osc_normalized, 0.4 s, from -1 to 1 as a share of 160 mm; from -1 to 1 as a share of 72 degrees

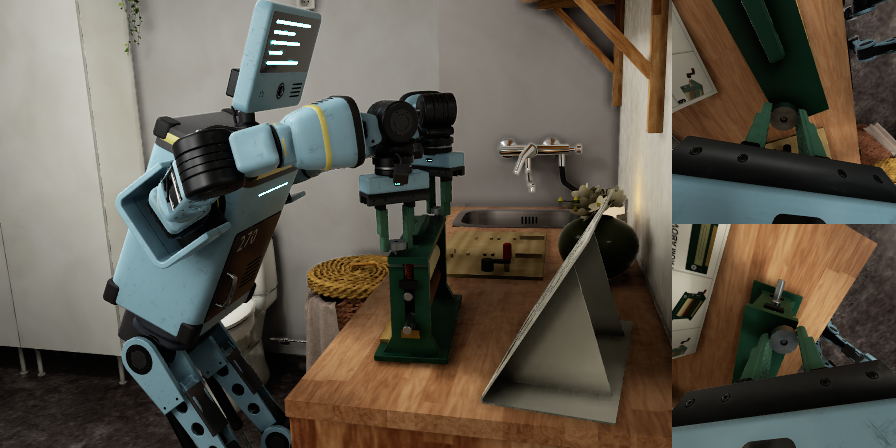R 521 -314 1099, 0 1 -100, -82 -57 0, 33. L 546 -13 1098, 0 -1 -100, -83 56 0, 31. Base. Camera 775 -1418 1381, -30 93 -21, 95 30 -6

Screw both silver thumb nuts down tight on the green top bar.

[0.000, 0.000, -0.004, -0.006, 0.005, -0.437, 0.56, -0.004, 0.002, -0.001, 0.003, -0.003, -0.627, 0.49, 0.000, 0.000, 0.000]
